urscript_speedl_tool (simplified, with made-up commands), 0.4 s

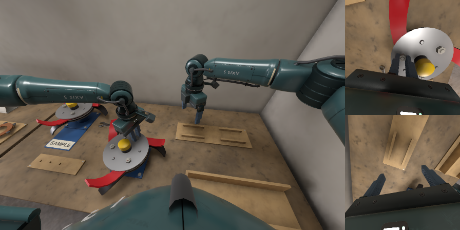R 80 361 395, -1 100 0, 44 0 -90, 98. L -151 406 303, -1 100 1, -51 0 -86, 16. Base. Camera 526, 0 69 73, 100 0 0

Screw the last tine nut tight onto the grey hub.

right: speedl(in_tool([0.000, 0.000, 0.000, 0.00, 0.00, 0.00]), a=5)
right: rq_move(27)
left: speedl(in_tool([-0.002, 0.000, 0.000, -0.01, -0.01, 2.18]), a=5)
left: rq_move(226)
set_base([0.000, 0.000, 0.000])
